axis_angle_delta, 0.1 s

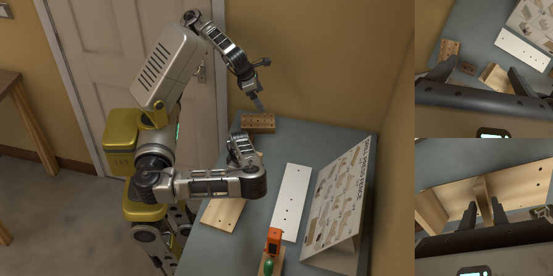R 315 33 110, 0 0 -100, -37 -93 0, 30. L 398 249 320, 43 0 -90, 0 -100 0, 104. Base. Camera 302 -1019 1445, -6 69 -73, 100 4 -5

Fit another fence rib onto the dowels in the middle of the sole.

right position: -0.1 0.0 2.0; rotation: -0.65 0.59 0.47 0.1
left position: 0.0 0.0 0.0
base: 0.0 0.0 0.0
